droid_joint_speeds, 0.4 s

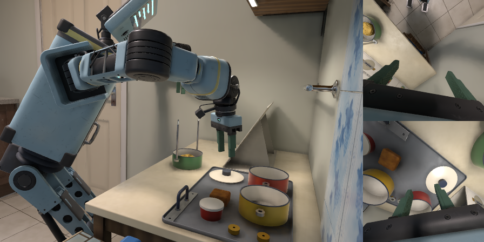R joints 134 62 -115 104 92 -72 30, 517 -357 129, 11 3 -99, -18 98 0, 51. L joints 144 41 -99 104 -69 94 -118, 478 191 295, 0 0 -100, 0 100 0, 110. Torso joints 403. Base. Camera 192 -1082 346, 23 96 -16, 97 -22 4

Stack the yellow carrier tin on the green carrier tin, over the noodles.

[-0.06, 0.26, 0.05, -0.44, 0.15, -0.20, -1.67, 0.58, 0.00, 0.00, 0.00, 0.00, 0.00, 0.00, 0.00, 0.00, -0.001, 0.000, 0.000, 0.000]
